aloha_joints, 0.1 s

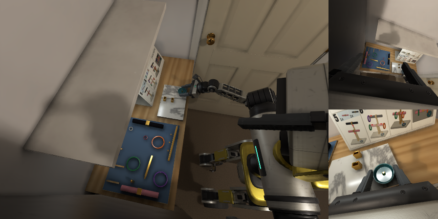R joints -37 22 39 122 -138 44 -5, 334 -481 37, 80 -20 -57, -24 -97 0, 57. L joints 152 26 -68 75 -73 108 57, 317 91 681, 69 -27 -67, -21 -96 16, 110. Torso joints 421. Base. Camera 413 122 887, 3 -47 -88, -100 -5 -1
[2.653, 0.448, -1.184, 1.313, -1.266, 1.893, 0.993, 1.00, -0.649, 0.376, 0.677, 2.135, -2.405, 0.766, -0.096, 0.51, 0.421, 0.000, 0.000, 0.000]

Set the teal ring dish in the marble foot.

[2.652, 0.448, -1.185, 1.313, -1.266, 1.892, 0.993, 1.00, -0.648, 0.372, 0.669, 2.125, -2.407, 0.754, -0.103, 0.46, 0.421, 0.000, 0.000, 0.000]
